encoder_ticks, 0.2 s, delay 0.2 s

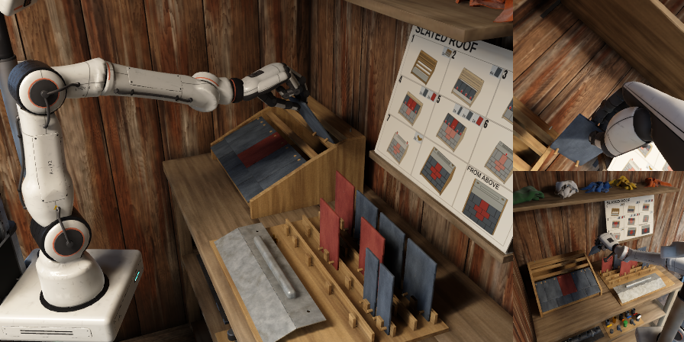R joints -39 -3 113 46 -20 -40, 623 414 375, 66 29 -69, 57 40 71, 0, tips 22 56 176, 34 77 178, 9 77 178, -14 60 80, -31 59 72. Torso joints 463. Base. Camera 647 -1070 928, -9 88 -46, 100 8 -4
1600,2018,3331,2576,1824,1598,0,22,56,176,34,77,178,9,77,178,-14,60,80,-31,59,72,463,0,0,2048

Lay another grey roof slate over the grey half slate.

1469,2086,3323,2635,1628,1689,0,24,82,165,31,64,173,8,64,171,-14,61,79,-31,59,72,463,0,0,2048
